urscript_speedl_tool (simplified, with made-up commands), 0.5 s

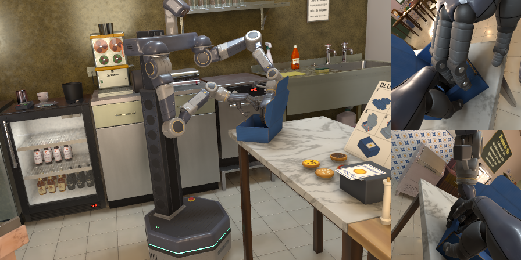R 253 431 1759, 49 87 -11, 85 -50 -19, 52, tips 15 13 124, 21 81 125, 4 80 125, -13 81 121, -27 83 109. L 320 476 1718, 1 100 0, 50 0 86, 6, tips 15 -40 124, 21 -61 125, 4 -61 123, -13 -60 121, -28 -63 109. Base. Camera 1335, -2 28 96, 100 8 0

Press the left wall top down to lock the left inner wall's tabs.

right: speedl(in_tool([-0.018, -0.022, 0.033, 0.00, 0.03, -0.06]), a=5)
right: rq_move(117)
right: set_thumb([0.000, 0.000, 0.000])
right: set_index([0.000, 0.000, 0.000])
right: set_middle([0.000, 0.000, 0.000])
right: set_ring([0.000, 0.000, 0.000])
right: set_little([0.000, 0.000, 0.000])
left: speedl(in_tool([0.000, 0.000, 0.000, 0.00, 0.00, 0.00]), a=5)
left: rq_move(255)
left: set_thumb([0.000, 0.000, 0.000])
left: set_index([0.000, 0.000, 0.000])
left: set_middle([0.000, 0.000, 0.000])
left: set_ring([0.000, 0.000, 0.000])
left: set_little([0.000, 0.000, 0.000])
set_base([0.000, 0.000, 0.000])
